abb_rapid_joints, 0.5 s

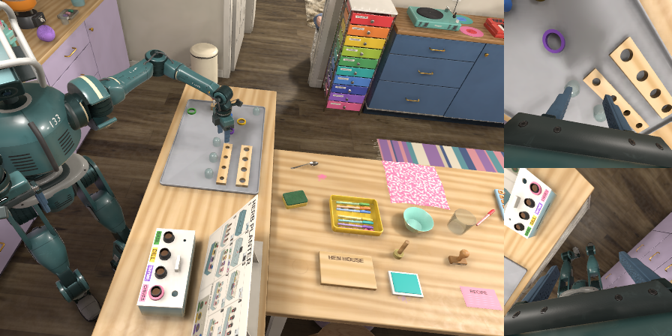R joints 140 39 -109 102 -50 97 -121, 383 -165 378, 0 0 -100, 0 -100 0, 110. L joints 91 107 -101 91 -91 79 55, 257 633 82, 1 1 -100, 94 -34 0, 57. Torso joints 414. Base. Camera 1055 -180 1084, -42 55 -72, 74 66 7
T_ROB_R: MoveAbsJ [140.2,39.3,-109.2,102.4,-50.3,96.6,-121.1], vmax, fine, tool0;
T_ROB_R: g_MoveTo 110.0;
T_ROB_L: MoveAbsJ [90.8,107.2,-101.2,91.4,-91.1,78.9,54.8], vmax, fine, tool0;
T_ROB_L: g_MoveTo 57.4;
Set_torso [414.2];
Set_base [0.0,0.0,0.0];

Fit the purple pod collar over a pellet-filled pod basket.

T_ROB_L: MoveAbsJ [91.9,105.5,-109.5,69.8,-84.0,72.9,44.1], vmax, fine, tool0;
Set_base [-0.2,-0.1,0.0];
